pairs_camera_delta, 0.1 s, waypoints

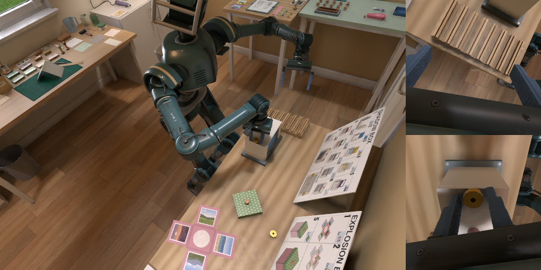R 230 17 1078, 12 63 77, -92 -22 32, 35. L 445 -237 1208, -9 95 31, -94 -18 30, 110. Base. Camera 1011, -12 -63 -77

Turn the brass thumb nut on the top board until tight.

R: position x=+0 y=+0 z=+0 rotation rx=-4.5 ry=-24.4 rz=-29.8 | L: position x=+0 y=+0 z=+0 rotation rx=+0.3 ry=+0.1 rz=+0.6 | base forward=+0 left=+0 turn_left=+0.0
